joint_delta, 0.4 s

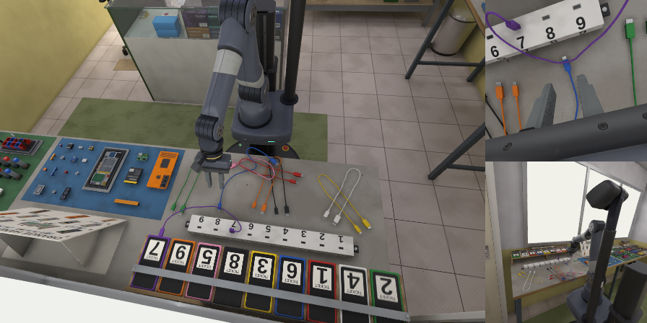R joints 12 19 98 5 43 -13, 506 -78 122, 34 -1 -94, -2 -100 0, 31. Torso joints 463. Base. Camera 892 137 908, -52 -15 -84, -15 99 -8

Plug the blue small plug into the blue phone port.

R501532506510463477497 B500500500
